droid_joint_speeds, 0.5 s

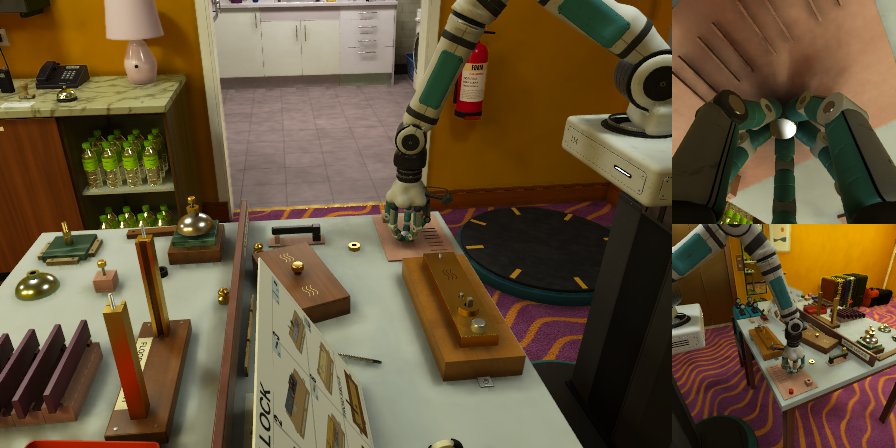R joints 16 47 111 -1 22 -16, 514 -132 16, 0 0 -100, 100 0 0, 18, tips 0 -17 146, 15 -5 146, 9 13 147, -10 15 146, -17 -5 146. Torso joints 775. Base. Camera 808 1014 662, -9 -88 -47, -99 11 -1

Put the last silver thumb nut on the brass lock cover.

[0.00, -0.09, 0.04, 0.00, 0.06, 0.00, 0.98, 0.000, 0.000, 0.000, 0.000, 0.000, 0.000, 0.000, 0.000, 0.000, 0.000, 0.000, 0.000, 0.000, 0.000, 0.000, 0.000, 0.000, 0.000, 0.000]
